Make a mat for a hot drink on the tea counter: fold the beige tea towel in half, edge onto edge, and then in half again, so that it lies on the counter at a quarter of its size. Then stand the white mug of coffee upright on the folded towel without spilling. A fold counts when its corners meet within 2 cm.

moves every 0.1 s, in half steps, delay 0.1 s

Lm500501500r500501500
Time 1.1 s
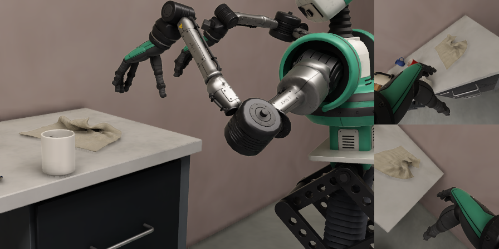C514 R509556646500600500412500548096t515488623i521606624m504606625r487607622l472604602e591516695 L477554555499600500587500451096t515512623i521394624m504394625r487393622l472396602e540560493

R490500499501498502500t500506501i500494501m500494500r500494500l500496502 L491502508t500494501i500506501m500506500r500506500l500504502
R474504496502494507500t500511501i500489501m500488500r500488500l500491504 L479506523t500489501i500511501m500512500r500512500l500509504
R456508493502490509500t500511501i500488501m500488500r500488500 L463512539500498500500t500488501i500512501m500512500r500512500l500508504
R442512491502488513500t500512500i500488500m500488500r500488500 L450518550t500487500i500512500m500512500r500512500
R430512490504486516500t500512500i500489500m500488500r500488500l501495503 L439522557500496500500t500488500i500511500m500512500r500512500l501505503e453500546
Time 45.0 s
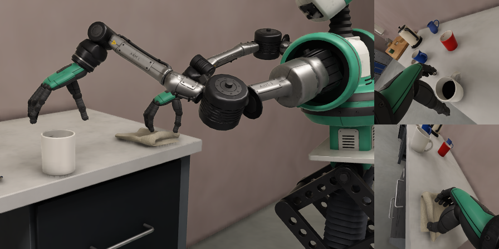C514 R489594608493600499404492474060t515509625i521584625m504584625r487584622l472587609e573532677 L429569535500600500597500525096t515513623i521394624m504394626r488393622l471396602e525550506

R502532501
R502522501
R501512498
R500508500
R500508500
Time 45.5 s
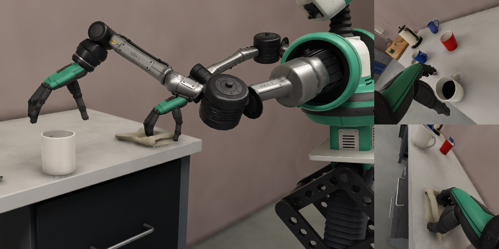C514 R489599608492600499404492474060t514509625i521584625m504584625r487585622l472587609e573534677 L429568535500600500597500525096t515513623i521394624m504394626r488393622l471396602e525550506

Rt501500500
Rt502500500
hold
Rt502500500
hold
Rt502500500
R498508499500496500500t503494500i500506500m500506500r500506500l501502500
R495508494500488500500t503487500i500511500m500511500r500511500l501506498
R494506492500484500500t503482499i500514500m500513500r500513500l500508497
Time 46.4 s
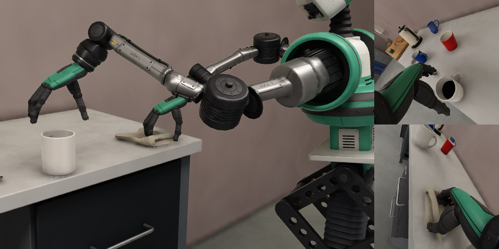C514 R488599608493600499404493471064t515508624i521587625m504587625r487588622l473589609e573534676 L429568535500600500597500525096t515513623i521394624m504394626r488393622l471396602e525550506

R496506493500484500500t502482499i500512500l499509496
R497506495500486500500t502487498i500505500
R497506495500488500500t501493499i499500500
R495506494500490500500t499500500i500499500r500499500l500500501
R496504493500490500500t498510503i500497501m500498500r500495500l500496502
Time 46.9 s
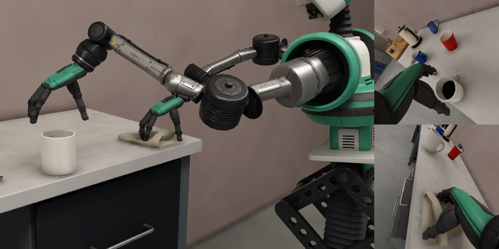C514 R487599606495600499409494459096t517488623i521599625m504598625r487598622l472598605e572536675 L429568535500600500597500525096t515513623i521394624m504394626r488393622l471396602e525550506

R497504495500492500500t498516503i500496501m500497500
R497504497500492500500t499519503i500494501m500496500
R497506497t500523503i500492501m500496500
Rm500496500r500499500
Rt501509501i500498500m500498500r500498500l501498501
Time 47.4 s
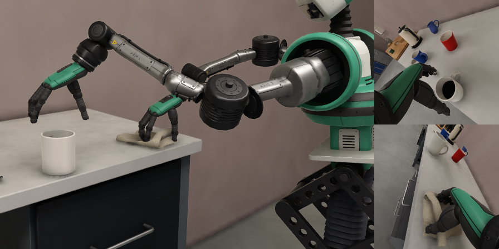C514 R487599605496600499411496454075t514503626i521592627m504593625r487594622l472594607e572537673 L429568535500600500597500525096t515513623i521394624m504394626r488393622l471396602e525550506

Rt501502500i500502500
Rt501498499i500503499m500501500r500498500
Rt501497499i500503499
hold
Rr500498500l500499501
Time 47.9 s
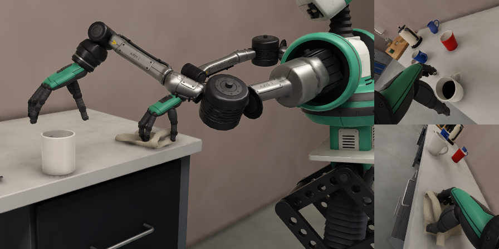C514 R486599605496600499411496454074t514504625i521593626m504593625r487591622l473593608e571537673 L429568535500600500597500525096t515513623i521394624m504394626r488393622l471396602e525550506

R501508502498502501500t501504500i500497500m500498500l500498501
R504506507497508503500t502515500i500491501m500495500r500498500
R505506510497516503500t502527498i500485500m500492499
R505508510497520503500t503528497i500485500m500491499r500497500l500498500
R505508510499520504500t503525495i500485498m500489499r500493500l500494500
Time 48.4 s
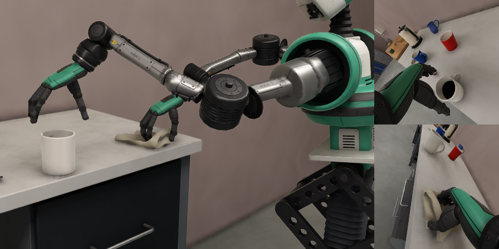C514 R487599606495600498408494461050t514519625i521582626m504587625r487589622l473590609e572536675 L429568535500600500597500525096t515513623i521394624m504394626r488393622l471396602e525550506

R505506510499520504500t502516495i500485497m500485499r500488500l500489500
R505504510498520501500t500504499i500490498m500487500r500485500l500486500
R505502510498516501500t499496501r500485500l500486500
R506500508499512502500t499492503i500499501m500495501r500488500l500489500
Rt499493502i500501501l500493500
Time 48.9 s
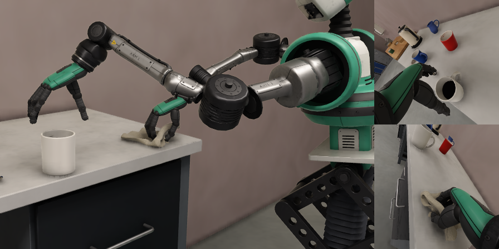C514 R488600608492600497403492476019t516534622i521567624m504570625r487570622l473572609e573535676 L429568535500600500597500525096t515513623i521394624m504394626r488393622l471396602e525550506

Rt499494502r500496500l500496500
Rm500497500r500497500l500497500
Rr500497500l500497500
hold
Ri500499500
Rt500496501r500499500l500499500
R500500500
Rm500499500
hold
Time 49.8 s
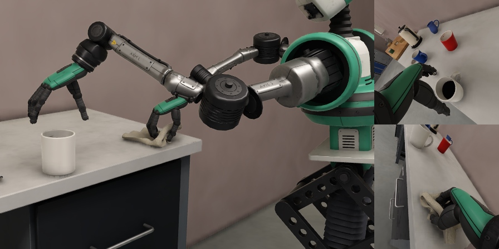C514 R488599608492600497403491478023t515529624i521567625m504566625r487562622l473564609e573534677 L429568535500600500597500525096t515513623i521394624m504394626r488393622l471396602e525550506

hold
R500500500t500498501r500499500
hold
Rt500499500l500499500
Ri500499500m500499500
hold
R502502501t500497501i500502501m500502501r500503500l500503501
R503504503t500488501i500511501m500511501r500514501l499513502
R503506503t500480501i500519501m500517500r500520501l499522501
Rt500478501i500519500r500523500l500520499
Rt500478500m500513499r500515499l502512498
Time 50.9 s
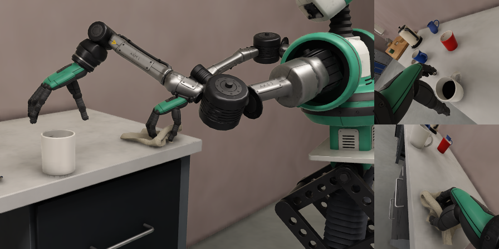C514 R489599608492600497403491478038t515523624i521577626m504575626r487573623l471576611e573534677 L429568535500600500597500525096t515513623i521394624m504394626r488393622l471396602e525550506

Rt500481499i500505499r500508499l501506498
Rt500485499r500503499
R502508501500500500500t500489499
Rt500493499
hold
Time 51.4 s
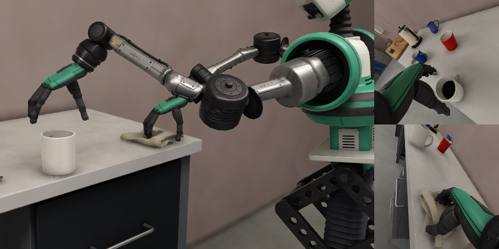C514 R489599608493600498403492478072t515501624i521588625m504588625r487589622l473588610e573534677 L429568535500600500597500525096t515513623i521394624m504394626r488393622l471396602e525550506

Rt501505501i500497500m500499500r500495500l500498500
Rt501512501i500495500m500498500r500493500l500496500
R502506501t501516501i500493500m500497500l500497499
R501506502m500497500
Ri500496500m500496500r500496500l499499498
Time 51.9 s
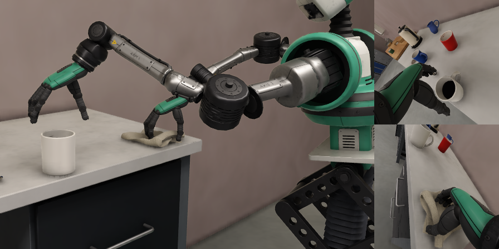C514 R489599608493600498403493478066t514504624i521584625m504586625r487583621l473583611e573534677 L429568535500600500597500525096t515513623i521394624m504394626r488393622l471396602e525550506

Ri500497500m500496500r500495500l499497499
Rt500503500m500496500r500494500l500495500
R500508500i500498500m500497500l500496500
Rm500497500r500497500l500497500
Rr500498500l500497500
